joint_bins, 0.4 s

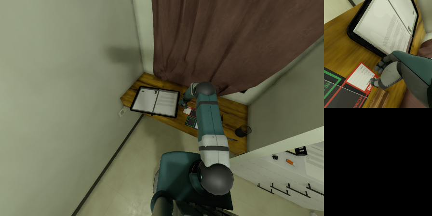R joints -6 70 77 13 -64, 665 40 848, 8 -54 -84, 45 77 -45, 27, tips 15 26 124, 21 67 125, 5 68 125. Torso joints 794. Base. Camera 11 183 1734, 56 8 -82, 14 -99 0

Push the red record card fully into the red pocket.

127 139 121 125 119 71 128 128 128 128 128 128 128 128 128 128 128 128 128
